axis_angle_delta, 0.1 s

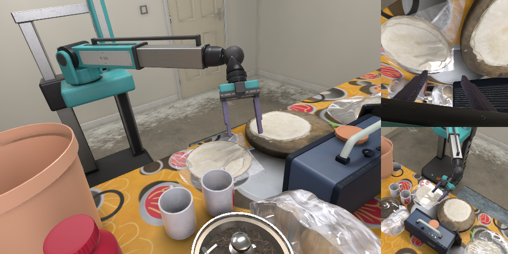R 831 393 842, 57 -29 -77, 47 88 1, 89. Camera 1330 -21 1246, -79 35 -50, 47 87 -12

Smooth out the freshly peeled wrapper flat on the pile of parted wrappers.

position: 0.0 -0.3 0.0; rotation: 0.46 0.23 -0.86 3.0; gripper: 8.6
